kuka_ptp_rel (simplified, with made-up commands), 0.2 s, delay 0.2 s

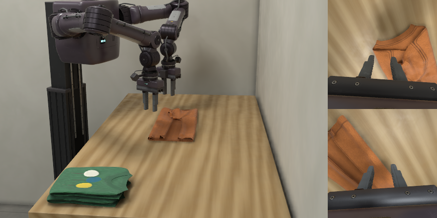R joints 99 30 -112 113 -71 1 93, 399 -97 892, -1 0 -100, -98 20 1, 37. L joints 100 48 -114 127 -73 -5 66, 354 170 893, 0 0 -100, 98 -20 0, 36. Torso joints 733. Base. Camera 1253 -1672 1393, -43 86 -27, 90 45 -1

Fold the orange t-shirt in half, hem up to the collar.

R: PTP_REL {A1 -1.19, A2 -5.82, A3 0.82, A4 -2.11, A5 -0.02, A6 -0.31, A7 10.74}
L: PTP_REL {A1 -0.07, A2 -0.61, A3 -0.91, A4 -3.35, A5 1.08, A6 0.68, A7 -9.63}
SET_torso({t1 1.8})
